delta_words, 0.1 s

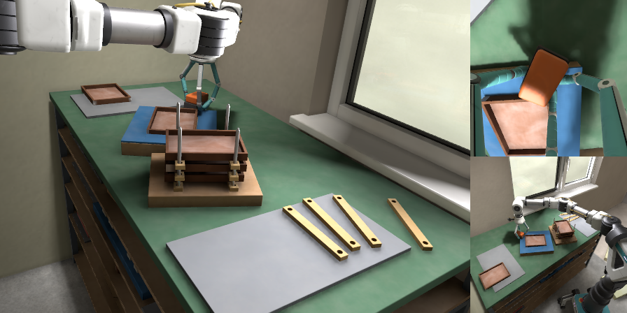R -83 430 1223, -4 100 -3, 83 2 -55, 39, tips 0 -43 198, 13 12 196, -9 14 196. Base. Camera 1290, 4 44 90, 100 -8 0

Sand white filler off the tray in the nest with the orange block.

R left 12 away 3 tipaway 0 close 15t500538491i502478496m495476497 B500500500
